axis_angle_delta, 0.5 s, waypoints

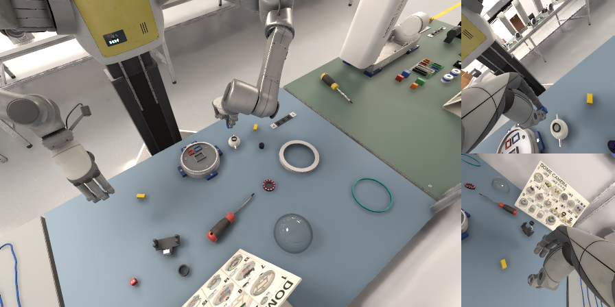R 527 -295 143, 0 1 -100, 100 1 0, 47, tips 13 19 134, 25 82 136, 7 83 135, -12 83 131. L 518 141 98, 0 1 -100, 99 -11 0, 0, tips 17 -39 133, 17 -61 135, 7 -49 68, -11 -47 61. Base. Camera 1004 -169 705, -50 31 -81, 58 81 -4

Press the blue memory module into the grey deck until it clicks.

right position: 0.0 0.0 0.0; rotation: -0.12 0.99 -0.03 0.1; thumb: 0.0 -0.1 0.0; index: 0.0 0.1 0.0
left position: -1.7 -11.7 -1.1; rotation: -0.15 0.02 0.99 4.5; thumb: 0.2 -2.8 -1.2; index: 0.5 2.7 -1.4; middle: 0.0 0.0 0.0; ring: 0.0 0.0 0.0
